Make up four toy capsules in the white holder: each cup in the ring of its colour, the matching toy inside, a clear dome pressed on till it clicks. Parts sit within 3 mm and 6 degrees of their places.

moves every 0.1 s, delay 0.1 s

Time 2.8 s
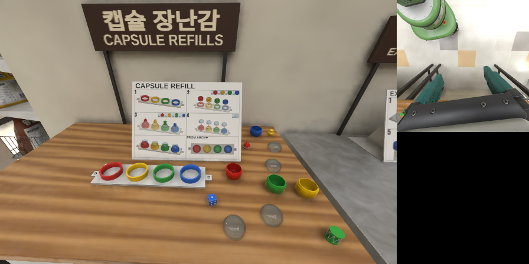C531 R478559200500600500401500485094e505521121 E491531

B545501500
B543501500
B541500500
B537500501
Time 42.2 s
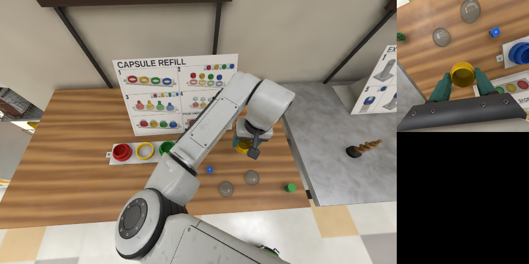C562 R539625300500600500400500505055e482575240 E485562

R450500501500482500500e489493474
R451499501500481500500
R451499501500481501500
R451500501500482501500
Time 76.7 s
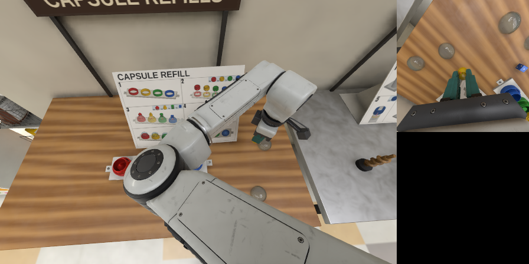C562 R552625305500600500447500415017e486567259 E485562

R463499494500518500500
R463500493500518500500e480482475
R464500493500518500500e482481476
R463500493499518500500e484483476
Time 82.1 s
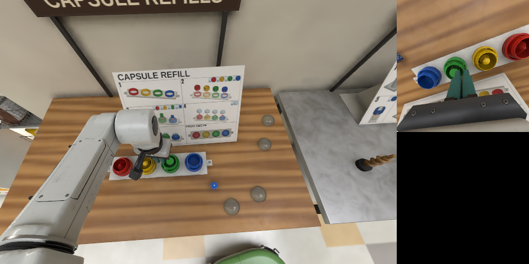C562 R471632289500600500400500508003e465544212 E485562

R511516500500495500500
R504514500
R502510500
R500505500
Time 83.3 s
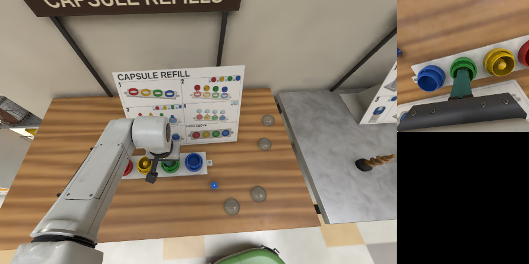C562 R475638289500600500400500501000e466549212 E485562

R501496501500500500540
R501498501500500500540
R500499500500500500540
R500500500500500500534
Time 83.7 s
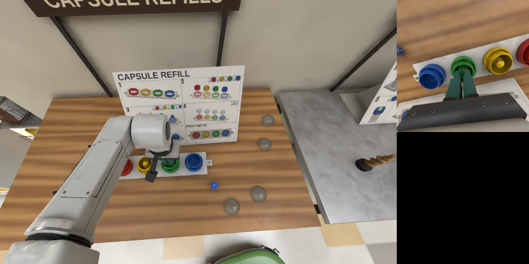C562 R475637289500600500400500501015e465548213 E485562

hold
hold
hold
hold
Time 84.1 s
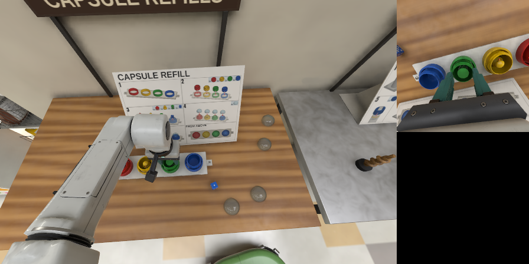C562 R475637289500600500400500501044e466548213 E485562

R505492497500499500496
R511485494500497500500
R523484489500495500500
R534488483500493500500
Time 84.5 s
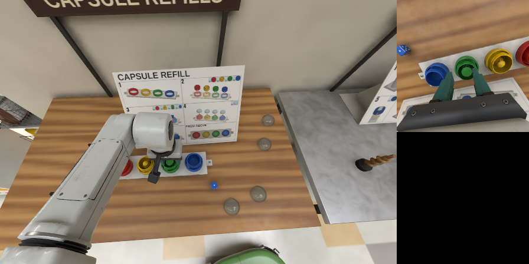C562 R479633287500600500400500498044e465546211 E485562

R541493480500490500500
R543497479500488499500e502503491
R543500479499488499500
R543501479499488500500
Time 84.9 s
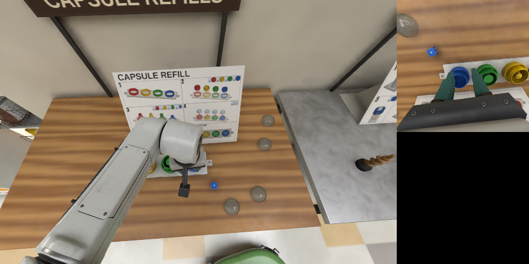C562 R496631279500600501401500483040e466546206 E485562

R542504480500489500500
R539507481500491499500
R528510486500494499500
R517511491500496500500
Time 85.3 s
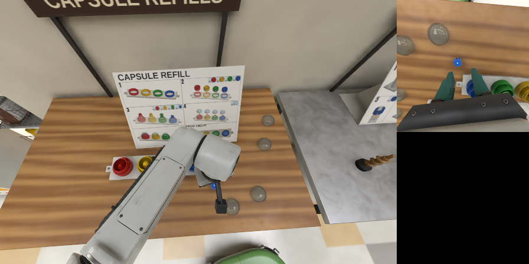C562 R513633270500600500405500469040e468553204 E485562

R508507496
hold
hold
R500500500
hold
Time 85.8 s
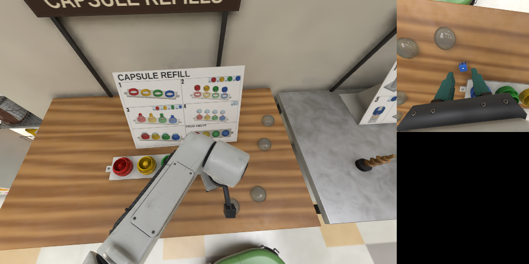C562 R516636269500600500406500466040e469556203 E485562

hold
R500510500499497500500
R500519500499495500500
R500522500500496500500
R499520499501498500475
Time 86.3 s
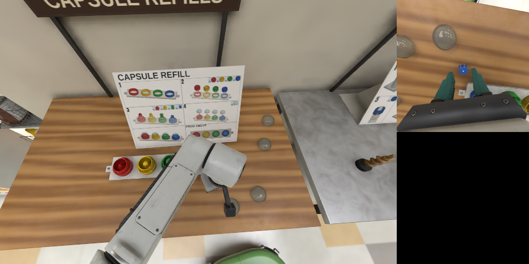C562 R516641269500600499408500462040e470559204 E485562

R500513500
R500506500500499500500
hold
hold
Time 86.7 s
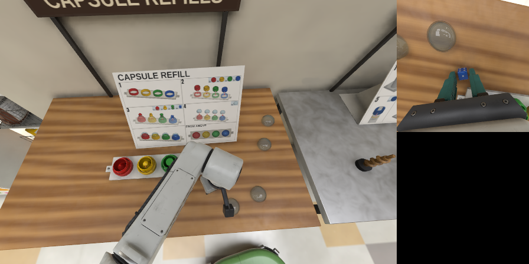C562 R516646269500600500408500460027e472563203 E485562

hold
hold
hold
R500488500500501500493
R499477501
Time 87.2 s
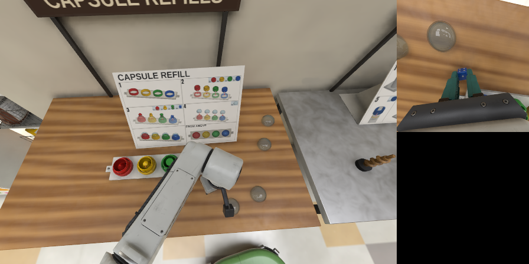C562 R516645269500600500408500460021e472563203 E485562

R498475502500506500500
R497479504500513500500
R497483504500517500500e490477511
R497485504500518500500e491478511
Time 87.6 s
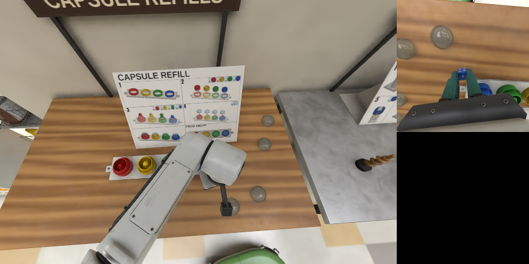C562 R515635270500600500404500473021e469556204 E485562

R496488504500518500500
R496489505500518500500
R495491506500519500500
R495492506500519500500
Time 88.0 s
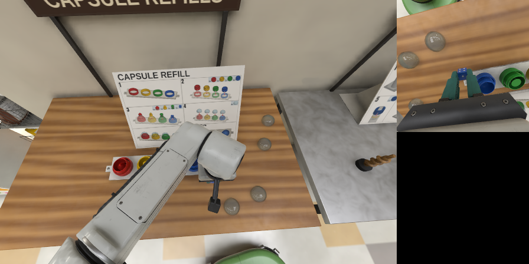C562 R513630272500600500400500500021e466548208 E485562

R494493506500518500500
R495494507500518500500
R494495507500518500500
R494496507500518500500
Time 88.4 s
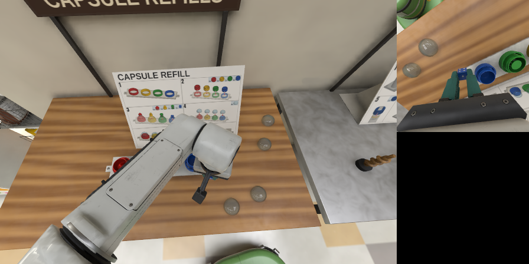C562 R511627275500600500404500528021e464542212 E485562

R493497507500519500500e500500501
R494498507500519500500e501506498
R494498507500518500500
R494499507500518500500
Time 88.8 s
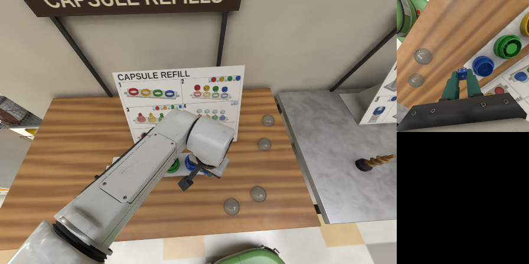C562 R508626278500600500415500553021e464541213 E485562

R493500507500518500500
R494500507500518500500e500501503
R494499508500519500500e501508499
R493500508501519500500e501504501
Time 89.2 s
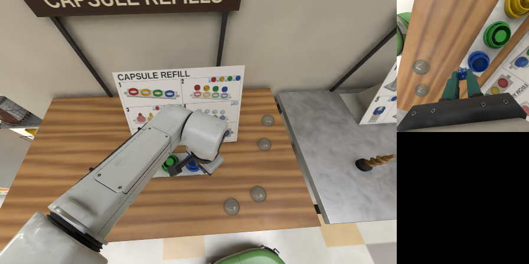C562 R505626281500600500433501574021e464539215 E485562

R492501508500518500500e499496505
R493501508500518500500e499494507
R493501508500518500500e500497507
R492501508500519500500e500497507
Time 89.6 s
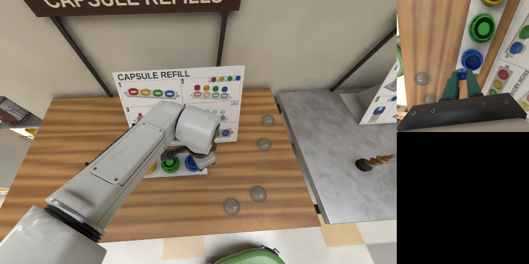C562 R502627285500600500456500590021e464539217 E485562

R492502509500519500500e500496509
R492504510501518500500e501504504
R492508509501517500500e503515500
R494510507500515500500e503515501
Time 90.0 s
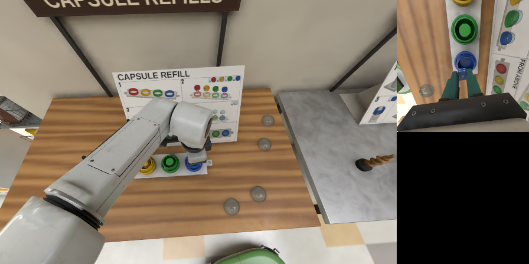C562 R499628289500600500483500599021e464539220 E485562

R497507504500509501500
hold
hold
hold
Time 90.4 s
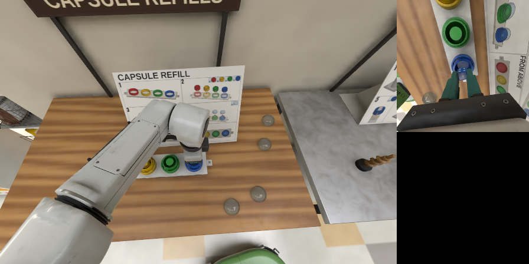C562 R497631290500600500494500600021e465543220 E485562

R500509500
R499518500
R500518500
R500513500500501500519
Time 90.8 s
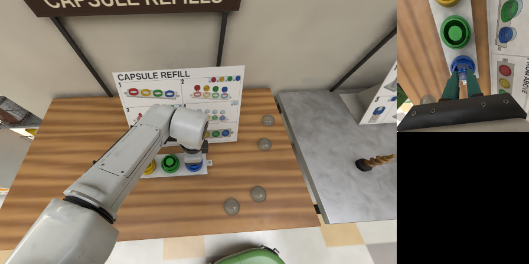C562 R497636290500600500494500600021e465545220 E485562

R500507500
R500502500500500500500
hold
hold
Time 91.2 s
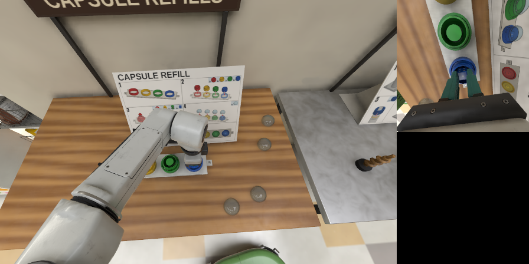C562 R497638290500600500495500600026e466548221 E485562

hold
hold
hold
R503489501
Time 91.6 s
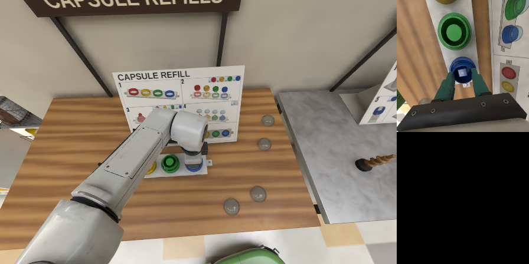C562 R497638290500600500494500600040e466548221 E485562

R508479502500500500534
R521474506
R535475510e500491523
R545483513e504498533
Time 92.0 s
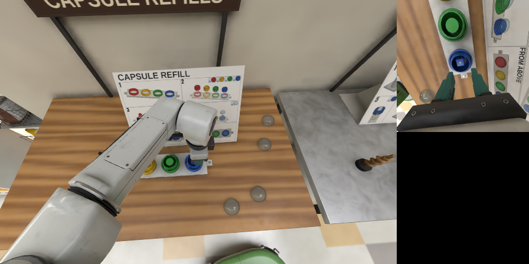C562 R504630292500600500494500600044e465544223 E485562

R549492514e508506538
R550497515e512510541
R551499514e515512542
R551499514e518512543
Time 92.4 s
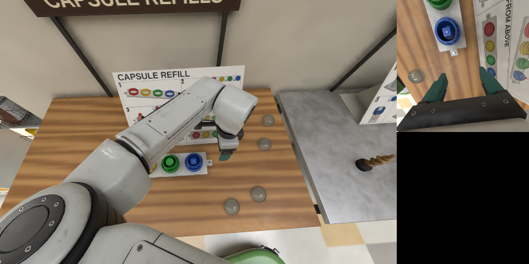C562 R525626298500600500494500600074e468546239 E485562

R551500514e521512543
R551500514e524512543
R551500515e528513542
R549499519e531510542
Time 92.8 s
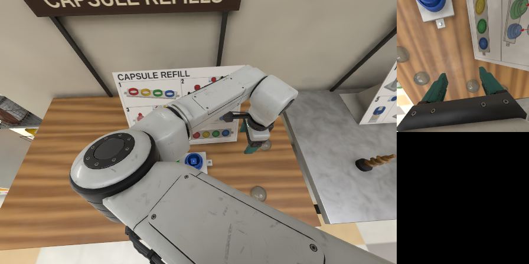C562 R547626304500600500494500600074e478551257 E485562

R547499523e532507540
R542500529e535506538
R538500535e536504535
R532500540e535501532
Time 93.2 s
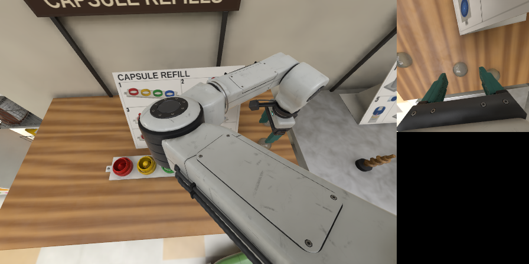C562 R566626315500600499494501600074e492554275 E485562

R527502544e535500529
R523508545e535502524
R521515540e535505520
R514520527e525508511
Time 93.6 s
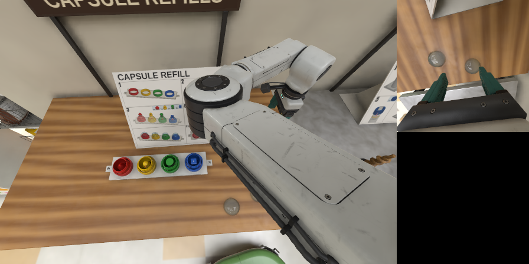C562 R578629333500600499494501600074e508555288 E485562

R506520514e514509504
R501512505
R500504501
hold
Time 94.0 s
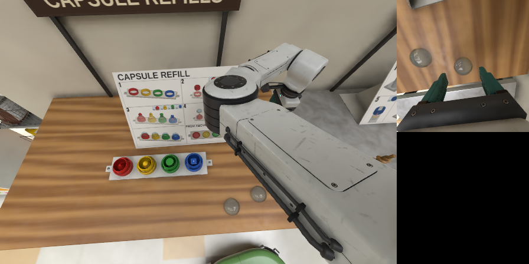C562 R581635339500600499494501600074e516558291 E485562

hold
hold
R500507500
R499514500
R499522500
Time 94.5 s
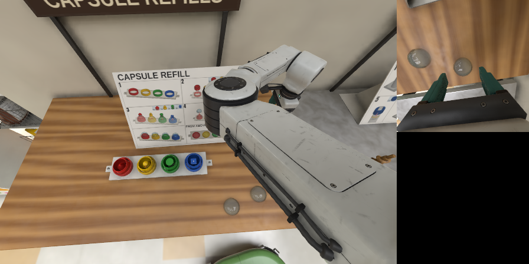C562 R581638339500600500494500600074e516559291 E485562

R499526500
R500523500
R500517500501500500470
R500509500
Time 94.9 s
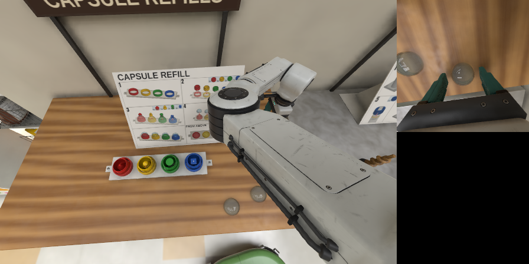C562 R581647339500600500495500600074e519564290 E485562

R500504500
hold
hold
hold
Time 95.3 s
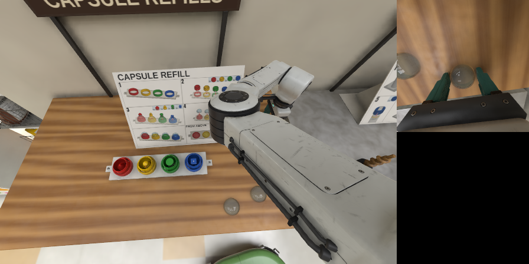C562 R581649339500600500495500600057e519566289 E485562

hold
hold
hold
R500487499
R499473497e490485503
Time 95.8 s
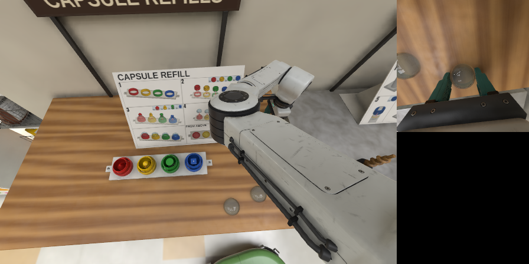C562 R581649339500600500495500600054e519566289 E485562

R496460492500499500500e483479502
R492454485499498500500e477478498
R486459474499496500500e470482490
R481470463499495500500e465488482
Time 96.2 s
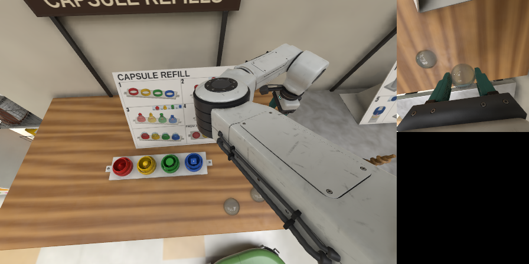C562 R578631335500600501492499600054e512558289 E485562

R476483455499494500500e462496474
R471494453499493500500e463501469
R465499456499493500500e461501463
R459500462499493500500e462499459
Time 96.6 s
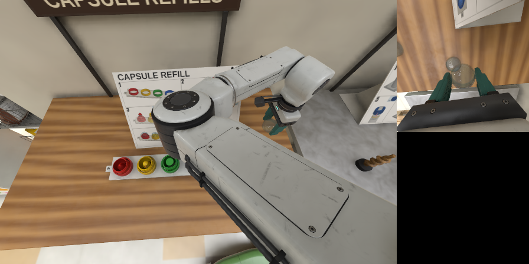C562 R567625316500600501483499599054e496555279 E485562

R453500470499493500500e463497456
R449501476499492500500e466495454
R447501481499492500500e469493453
R447500483500492500500e473491452
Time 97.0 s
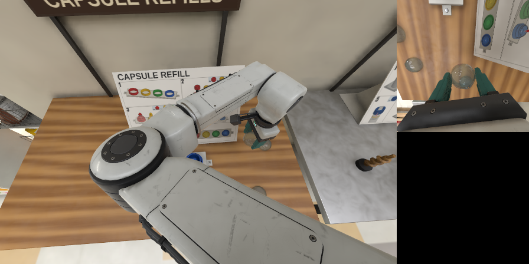C562 R546625304500600500472500596054e480554260 E485562

R446500484500492500500e476490451
R446500484500493500500e480488453
R446501485500493501500e484489455
R447501485499493501500
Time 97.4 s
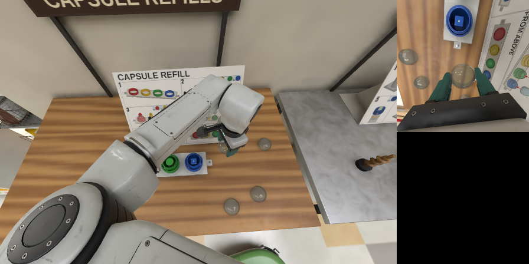C562 R523626297500600500462500592054e470549239 E485562

R447505485499494500500
R450510485500495500500
R464515489
R479517494500498501500
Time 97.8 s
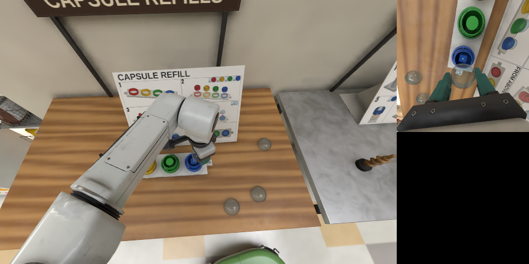C562 R501629291500600500454500589054e466547221 E485562

R491512498
hold
hold
hold
R501504500
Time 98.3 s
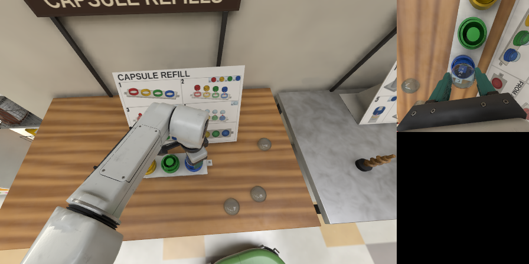C562 R497633290500600500453500588054e466549218 E485562

R501509500
R501510500
R500509500
R500508500
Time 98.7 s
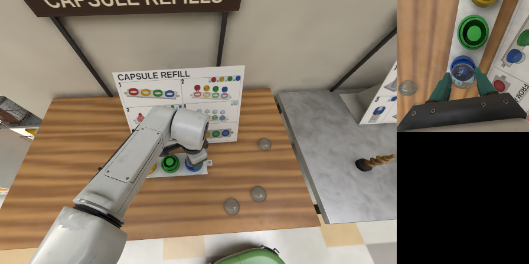C562 R497636290500600500453500588054e467551218 E485562

R500508500
R500509500e501503501
R500510500e501503501
R500510500e501504501
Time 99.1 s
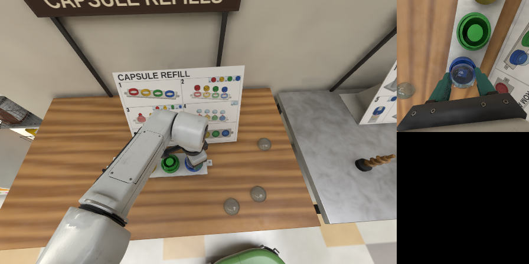C562 R497639290500600500453500588054e467553219 E485562

R500509500500500500500e501504500
R500502500
R501497500
R501496500
R500496500
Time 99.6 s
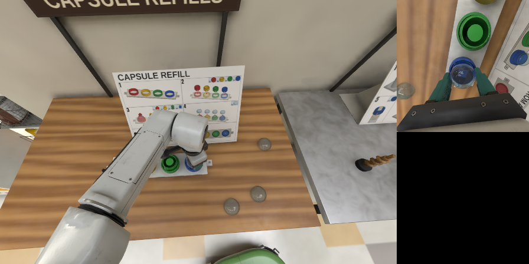C562 R497639290500600500453500588054e467552219 E485562

R500498500500500499500
hold
hold
R500499500500496500500
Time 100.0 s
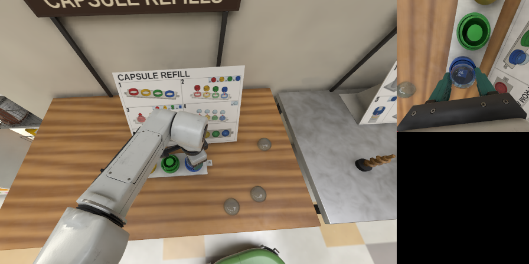C562 R497638290500600500453500588054e467552219 E485562

R500500500500494500500
R500502500500495500500
R500504500500498500516
hold
